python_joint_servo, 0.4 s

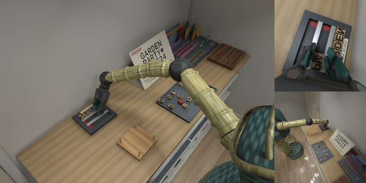R joints 101 21 44 60 -28 -55 -82, 959 -134 50, -2 42 -91, 100 4 0, 38. Torso joints 697. Base. Camera 124 343 1149, 50 -50 -71, -70 -71 1
arm.servo_j([1.762, 0.375, 0.771, 1.044, -0.491, -0.952, -1.436])
arm.gripper.move(0.038)
torso.move(0.697)
base.move(0.000, 0.000, 0.000)

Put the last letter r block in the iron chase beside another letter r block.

arm.servo_j([1.801, 0.380, 0.748, 1.079, -0.492, -0.944, -1.384])
